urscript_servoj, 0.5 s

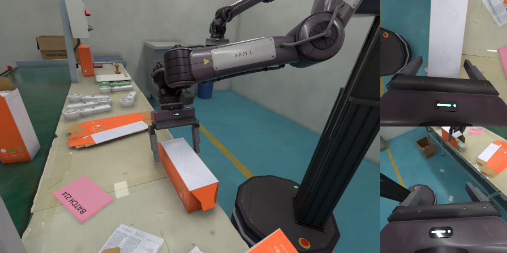R joints 78 41 -107 85 -37 39 -143, 470 -43 219, -22 76 -61, 96 27 -1, 110. L joints 18 26 8 57 -60 -88 -3, 433 477 52, -25 28 -93, 69 72 3, 106. Torso joints 850. Camera 259 873 365, 30 -83 -47, -93 -36 4
servoj([1.3672, 0.7147, -1.8665, 1.4854, -0.6390, 0.6760, -2.4986]) # right
rq_move(0) # right
servoj([0.3142, 0.4529, 0.1441, 0.9930, -1.0462, -1.5397, -0.0443]) # left
rq_move(8) # left
set_torso([0.850])

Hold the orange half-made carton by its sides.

servoj([1.3672, 0.7133, -1.8668, 1.4836, -0.6393, 0.6767, -2.4987]) # right
servoj([0.2681, 0.5110, 0.1300, 0.9544, -1.0164, -1.4163, -0.0839]) # left
